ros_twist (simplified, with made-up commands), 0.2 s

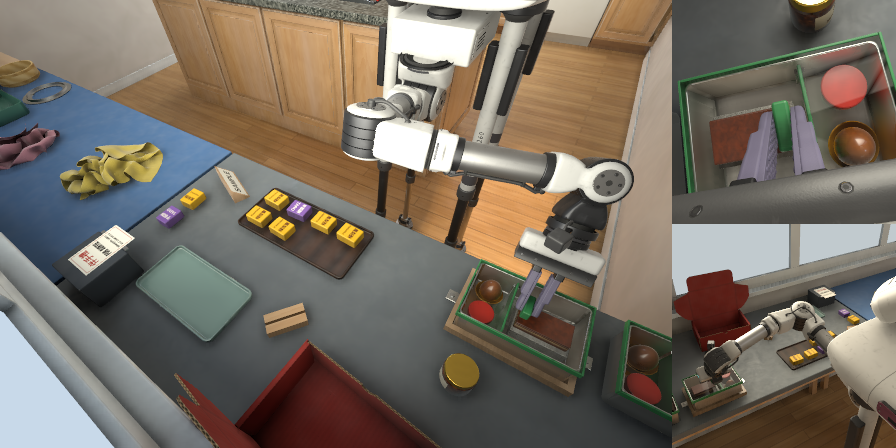R 647 395 934, 58 0 -81, 0 -100 0, 13. Base. Camera 1029 302 1470, -51 -41 -75, -56 82 -7

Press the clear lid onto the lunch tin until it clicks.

twist: {linear: {x: 0.000, y: 0.000, z: 0.000}, angular: {x: -0.02, y: 0.00, z: 0.00}}
gripper: {position: 0.028}
cmd_vel: {linear: {x: 0.000, y: 0.000}, angular: {z: 0.00}}
